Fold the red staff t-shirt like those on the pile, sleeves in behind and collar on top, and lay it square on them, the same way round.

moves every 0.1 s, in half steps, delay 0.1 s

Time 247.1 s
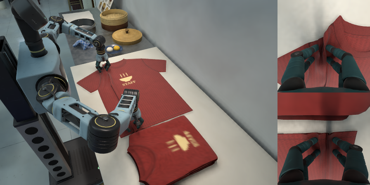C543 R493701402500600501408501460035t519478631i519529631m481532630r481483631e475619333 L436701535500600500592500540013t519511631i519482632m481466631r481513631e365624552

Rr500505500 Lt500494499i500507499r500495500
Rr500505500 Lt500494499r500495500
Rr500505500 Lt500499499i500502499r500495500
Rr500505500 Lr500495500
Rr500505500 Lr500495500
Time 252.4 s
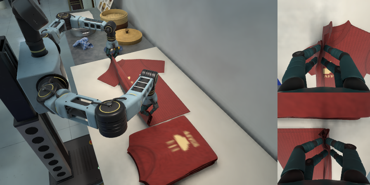C543 R514680411499600500408500460003t518492627i519511627m481522630r481505628e481612342 L456680544500600500592501540002t518505630i519487631m481479629r481496627e380619552

R559458524e517476548 L557458526
R559458524e519482551 L559458526e560478485
R559460524 L559460524
R559460524 L559460524
R554466521 L552466522
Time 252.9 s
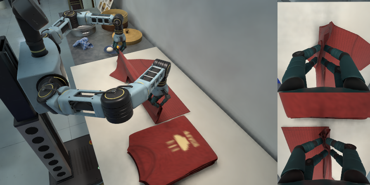C543 R528671417499600500408499460003t518492627i519511627m481522630r481505628e484608352 L470671550499600499592501540002t518505630i519487631m481479629r481496627e392615550

R544472519 L544470519
R533478514499500497500 L533478514
R522484510 L522484510
R511490504 L511490504
hold
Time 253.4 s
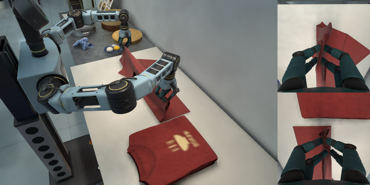C543 R536666420500600500408499460003t518492627i519511627m481522630r481505628e487607361 L478666554499600500592501540002t518505630i519487631m481479629r481496627e402612546

hold
L498498499
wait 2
L498500499500500500500
R498498499 L498498499
R498490499e501492504 L498490499e505492498
R498476499e501476504 L496476499e505476498
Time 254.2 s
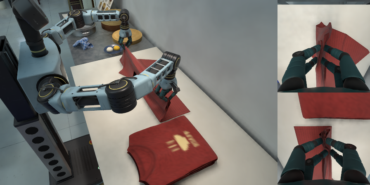C543 R537666420500600500408500460003t518492627i519511627m481522630r481505628e487607362 L479666554500600500592500540002t518505630i519487631m481479629r481496627e402612546

R499458497e501460504 L496458499e505458498
R497442497e501450504 L496442499e505448498
R497434497e501446504 L498434499e506444496
R498440499e501448504 L499440497e507448498
R498444499e502448505 L499444497e505448498
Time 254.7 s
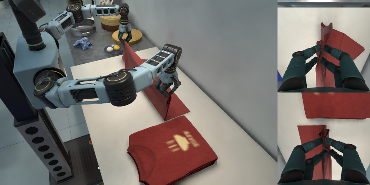C543 R537655420500600500408500460003t518492627i519511627m481522630r481505628e487599362 L479655554500600500592500540002t518505630i519487631m481479629r481496627e402604545

R498448499e502448505 L498446499e505448498
R499454497e501448504 L496452499e504450499
R499468497e501462504 L496468499e504462499
hold
hold
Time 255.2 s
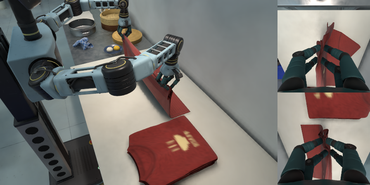C543 R537646420500600500408500460003t518492627i519511627m481522630r481505628e487587362 L479646554500600500592500540002t518505630i519487631m481479629r481496627e402593546

hold
hold
hold
hold
hold
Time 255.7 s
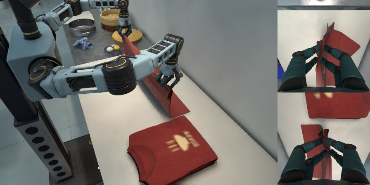C543 R537646420500600500408500460003t518492627i519511627m481522630r481505628e487587362 L479646554500600500592500540002t518505630i519487631m481479629r481496627e402592546

hold
hold
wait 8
R493504496 L493502496
R486510493 L487508494
R478518490 L478518490
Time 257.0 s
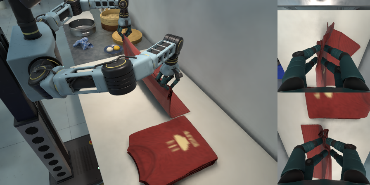C543 R537646420500600500408500460003t518492627i519511627m481522630r481505628e487587362 L478646554500600500592500540002t518505630i519487631m481479629r481496627e402592546

R471524486 L470526488
R462534483504500495500 L462534483501500496500
R455542478505500491500 L454542480503500491500
R451548477506500487500 L450546479505500485500
R449548476508500484500 L448550478506500483500
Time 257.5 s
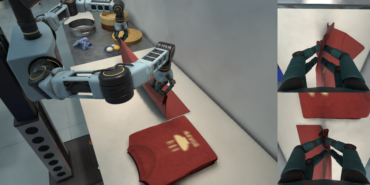C543 R530653417504600501408504460003t518492627i519511627m481522630r481505628e485588354 L472653551503600502592497540002t518505630i519487630m481479629r481496627e394594549

R448550478508498484500 L448552478506500483500
R451552477508498484500 L448552478506500483500
R451552477508500484500 L450552479508502482500
R451552477508500482500t500521488 L450552479508502482500
R450552479508500482500 L450552479508500482500
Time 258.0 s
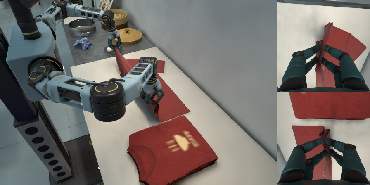C543 R520665413517598507410518461003t518492627i519510627m481522630r481505628e480593342 L461665547516598507590482539002t518505630i519487630m481479629r481496627e378599552

R450554479508500482500 L452552479506500483500
R452554479508500484500 L452554479506500483500
R452554479508500484500r500534468 L452554479506500483500
R452554479508498484500 L452554479508500482500
R450552479508500482500t500522487 L450552479508500482500
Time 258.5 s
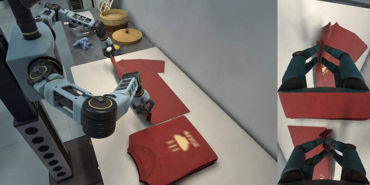C543 R510676409530595512413532462003t518491628i519510627m481522630r481504628e475598333 L452676542529595513587468538002t518505630i519487630m481479629r481496627e365604552

R451552477508500482500 L451552477508502482500
R451552477508500482500e472536471 L451552477506502483500e467510491
R450550479506500487500e473536474 L451550477505502487500e460508488
R450548479505500491500 L450548479503500491500
R453544478 L450544479502500494500
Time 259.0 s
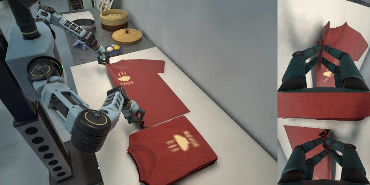C543 R500688404541590518418544464003t518491628i519510627m481522630r481504628e469606326 L442688538540590518582456536001t518505630i519487630m481479629r481496628e354606549

R456540481 L454540480
R462532483e486518491 L462532483
R467526485 L467526486
R475518487 L476518490
R482512492 L482512492
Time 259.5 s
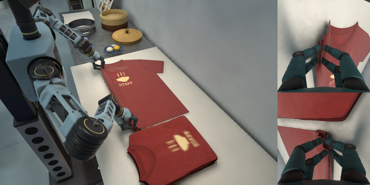C543 R491696401542589518418546465003t518491628i519510627m481522630r481504628e466610323 L433695534542589518582454536001t518505630i519487630m481479629r481496628e349607547

R489506494 L489506496
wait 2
L498498499
hold
Rr500533469 Li500542470m500534481r500470472
Rt500511494i500481490m500470486r500520484 L496498499500500500500t500485490i500530482m500524489r500483485
R496500499499500502500t500489502i500507502m500494499r500487501 L497500497499500502500t500511500i500501497m500502499r500514501
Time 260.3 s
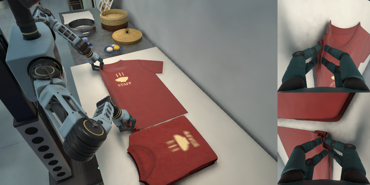C543 R489697400542589518418545465003t518491628i519510627m481522630r481504628e465611323 L431697534542589518582455536002t518505630i519487630m481479629r481496628e348607547

R494498498496498505500t500473503i500526504m500514501r500461503 L495500496498500506500t500529502i500478501m500485502r500538504
R492498497496498507500t500471502i500530504m500519501r500458501 L495498496497500508500t501533501i500472501m500480502r500542503
R492498497495500509500t500480501i500524502r500467500 L493498496495500509500t501525500i500474501m500481502r500533501
R492498497497500509500t500493500i500511500m500509500r500486499 L491498495495500509500t500510500i500488500m500491501r500514500
R492498497497500509500i500503500 L491498495497500509500t500501500i500497500m500497500
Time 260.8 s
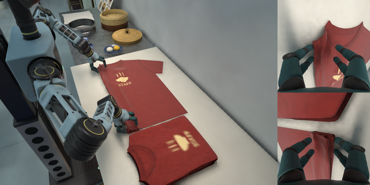C543 R488697399538591516417541463059t518462631i519537631m481537631r481463631e465610323 L430697533537591516584459537060t519539631i519463631m481463631r481537631e348607547

R491498497497500509500 L491498495497500509500r500499500
R491498497495500509500 L493498496497500509500r500499500
R491498497495500509500 L492498497497500509500
R492498497497500509500 L492498497495500509500
R492500497497500509500 L491498495495500509500
